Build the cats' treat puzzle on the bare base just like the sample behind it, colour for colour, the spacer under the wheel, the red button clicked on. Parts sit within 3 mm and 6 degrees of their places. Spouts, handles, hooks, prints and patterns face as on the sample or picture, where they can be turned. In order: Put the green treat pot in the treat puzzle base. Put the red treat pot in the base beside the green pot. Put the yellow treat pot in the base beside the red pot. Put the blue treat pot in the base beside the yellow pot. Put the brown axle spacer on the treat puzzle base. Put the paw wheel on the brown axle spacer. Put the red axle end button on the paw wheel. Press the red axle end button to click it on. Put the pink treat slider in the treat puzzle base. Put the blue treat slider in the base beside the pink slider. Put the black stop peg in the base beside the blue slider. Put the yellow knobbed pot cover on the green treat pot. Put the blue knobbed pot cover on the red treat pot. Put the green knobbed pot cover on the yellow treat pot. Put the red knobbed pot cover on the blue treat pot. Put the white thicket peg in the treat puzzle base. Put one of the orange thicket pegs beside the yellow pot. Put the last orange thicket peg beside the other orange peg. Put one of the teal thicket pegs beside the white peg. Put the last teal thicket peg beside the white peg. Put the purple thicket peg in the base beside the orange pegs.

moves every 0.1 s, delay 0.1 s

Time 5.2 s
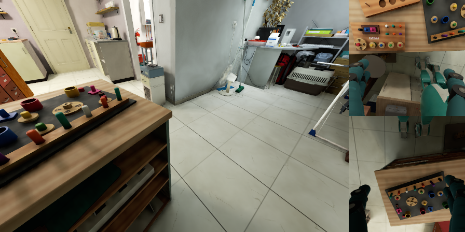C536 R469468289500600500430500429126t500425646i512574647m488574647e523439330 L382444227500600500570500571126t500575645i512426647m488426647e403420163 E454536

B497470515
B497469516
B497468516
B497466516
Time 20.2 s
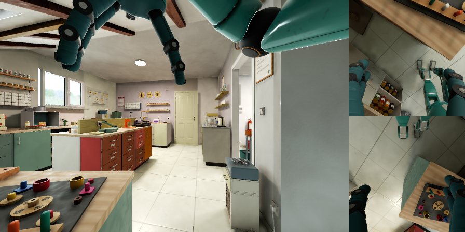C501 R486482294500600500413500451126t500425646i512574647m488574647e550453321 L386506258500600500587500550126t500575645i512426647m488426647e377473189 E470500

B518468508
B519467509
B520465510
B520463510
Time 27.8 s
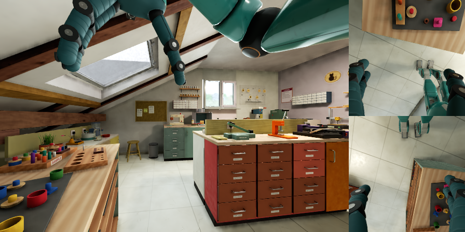C501 R486482294500600500413500451126t500425646i512574647m488574647e549453319 L386506258500600500587500550126t500575645i512426647m488426647e376473187 E470500

hold
hold
hold
hold
B502497501
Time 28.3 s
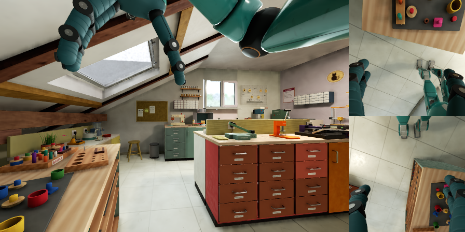C501 R486482294500600500413500451126t500425646i512574647m488574647e549453319 L386506258500600500587500550126t500575645i512426647m488426647e376473188 E470500

B504493503
B507490505
B509487506
B511484507
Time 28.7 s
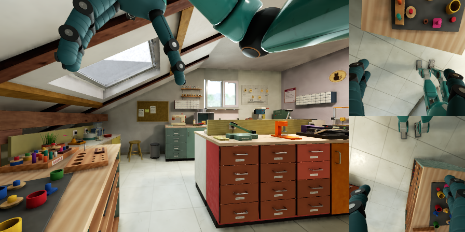C500 R486482294500600500413500451126t500425646i512574647m488574647e550453320 L386506258500600500587500550126t500575645i512426647m488426647e376473188 E470500

B513481508
B514478510
B516475511
B518472512
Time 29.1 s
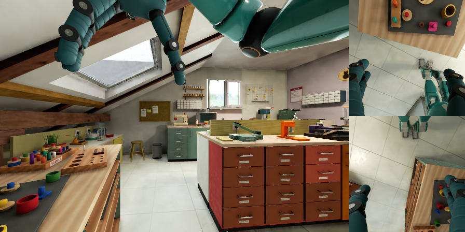C501 R486482294500600500413500451126t500425646i512574647m488574647e550453321 L386506258500600500587500550126t500575645i512426647m488426647e377473189 E470500

B520470513
B521469514
B523467515
B524465515
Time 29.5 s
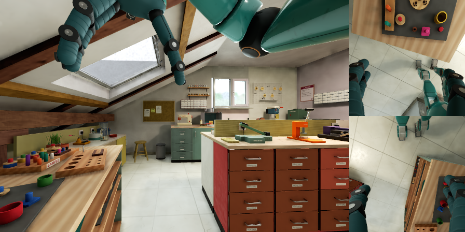C501 R486482294500600500413500451126t500425646i512574647m488574647e550453321 L386506258500600500587500550126t500575645i512426647m488426647e377473189 E470500

B524464516
B525463517
B526462517
B526462517
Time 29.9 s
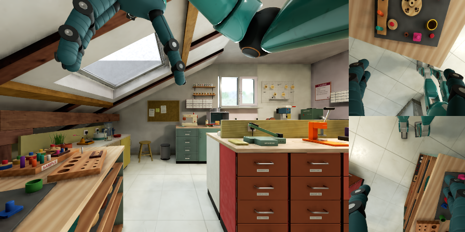C501 R486482294500600500413500451126t500425646i512574647m488574647e550453322 L386506258500600500587500550126t500575645i512426647m488426647e377473189 E470500

B526462517
B525462517
B525462516
B525463516
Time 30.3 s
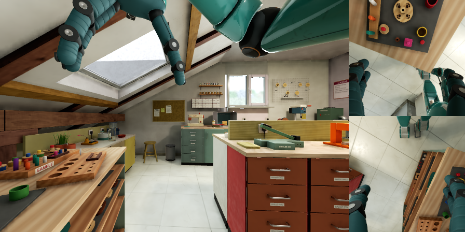C501 R486482294500600500413500451126t500425646i512574647m488574647e550453321 L386506258500600500587500550126t500575645i512426647m488426647e377473189 E470500

B524464516
B523466515
B522467515
B521469514
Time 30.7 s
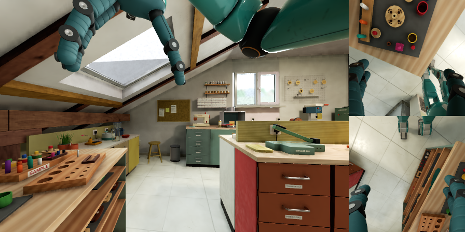C501 R486482294500600500413500451126t500425646i512574647m488574647e549453319 L386506258500600500587500550126t500575645i512426647m488426647e376473187 E470500

B519471513
B517474511
B516477510
B514479509
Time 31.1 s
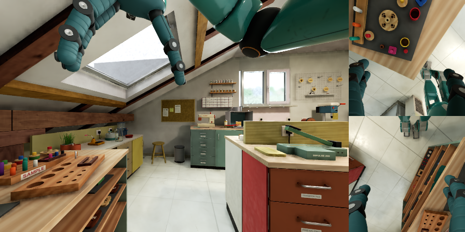C501 R486482294500600500413500451126t500425646i512574647m488574647e549453320 L386506258500600500587500550126t500575645i512426647m488426647e377473188 E470500

B512482508
B510485507
B508488506
B506491504
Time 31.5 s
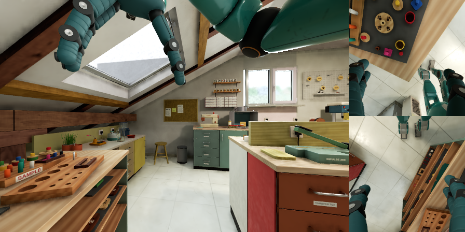C501 R486482294500600500413500451126t500425646i512574647m488574647e549453320 L386506258500600500587500550126t500575645i512426647m488426647e376473188 E470500

B503495502
B501498501
B503498501
B509495503
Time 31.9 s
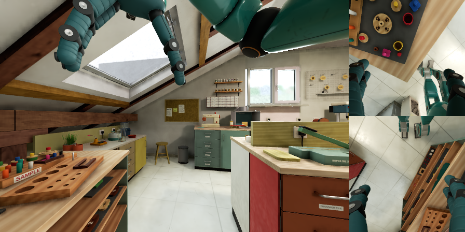C501 R486482294500600500413500451126t500425646i512574647m488574647e549453319 L386506258500600500587500550126t500575645i512426647m488426647e376473188 E470500

B515491506
B521486509
B527483511
B532480513
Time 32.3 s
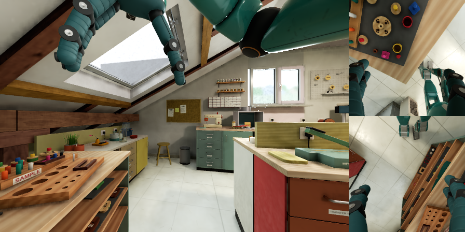C500 R486482294500600500413500451126t500425646i512574647m488574647e549453321 L386506258500600500587500550126t500575645i512426647m488426647e376473189 E470500

B536477516
B541474518
B546472519
B549470520
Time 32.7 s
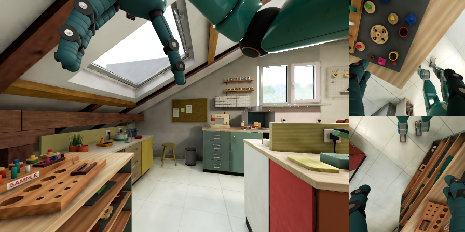C500 R486482294500600501413500451126t500425646i512574647m488574647e549453323 L386506258500600500587500550126t500575645i512426647m488426647e376473190 E470500

B552468521
B555466523
B558465524
B559464525
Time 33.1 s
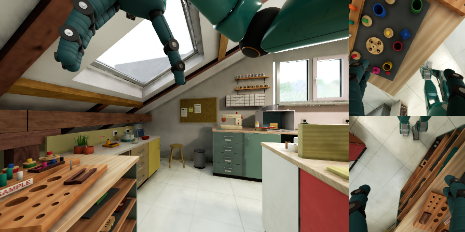C500 R486482294500600501413500451126t500425646i512574647m488574647e548453323 L386506258500600500587500550126t500575645i512426647m488426647e376473190 E470500

B560463525
B560463525
B561463525
B560464525
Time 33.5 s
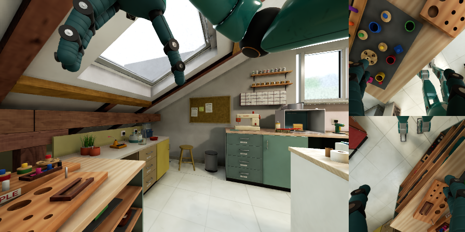C501 R486482294500600500413500451126t500425646i512574647m488574647e548453323 L386506258500600500587500550126t500575645i512426647m488426647e376473190 E470500

B559465525
B557466524
B554467523
B551468521
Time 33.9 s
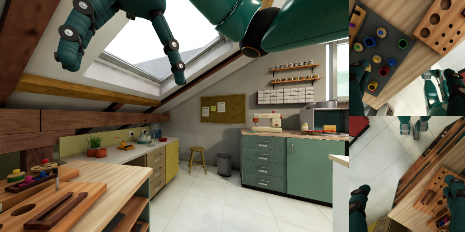C501 R486482294500600500413500451126t500425646i512574647m488574647e549453323 L386506258500600500587500550126t500575645i512426647m488426647e376473190 E470500

B548470520
B544473518
B539476516
B534478515
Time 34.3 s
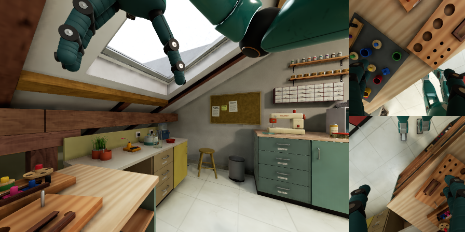C501 R486482294500600500413500451126t500425646i512574647m488574647e549453321 L386506258500600500587500550126t500575645i512426647m488426647e376473189 E470500

B529482513
B524485510
B519488508
B513492505
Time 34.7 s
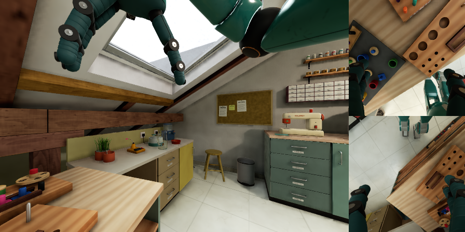C501 R486482294500600500413500451126t500425646i512574647m488574647e549453320 L386506258500600500587500550126t500575645i512426647m488426647e376473188 E470500

B507496503
hold
hold
hold
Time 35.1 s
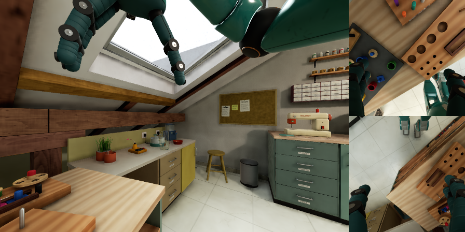C501 R486482294500600500413500451126t500425646i512574647m488574647e549453319 L386506258500600500587500550126t500575645i512426647m488426647e376473188 E470500

hold
hold
E506503
E524511
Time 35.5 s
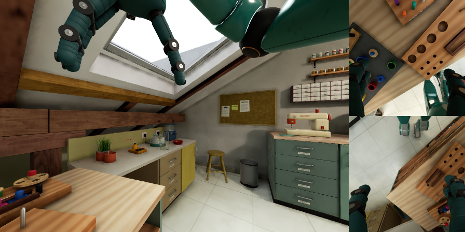C501 R486482294500600500413500451126t500425646i512574647m488574647e550453319 L386506258500600500587500550126t500575645i512426647m488426647e376473188 E470500

E552525
E585540
E615554
E637565
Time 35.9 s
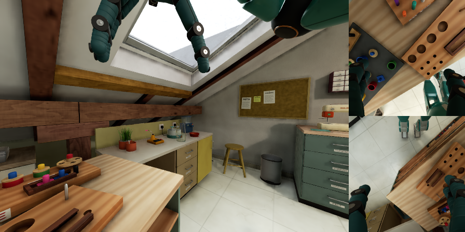C507 R503479295500600500404500473126t500425646i512574647m488574647e570450304 L397504284500600500596500527126t500575645i512426647m488426647e370471218 E484507

E650571
E652573
E644568
E625560
